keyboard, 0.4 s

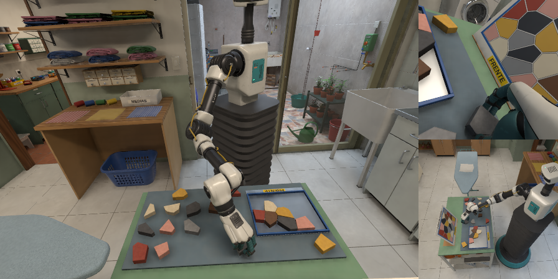R 74 641 393, 0 100 0, 62 0 -78, 38, tips 15 20 124, 24 73 125, 6 71 125, -10 40 59, -21 40 53. Base. Camera 674, -3 49 87, 100 6 0

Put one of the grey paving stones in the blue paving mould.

> r14 s1 x15 thumb 0 3 -1 ring 0 0 -1 little 0 1 -1
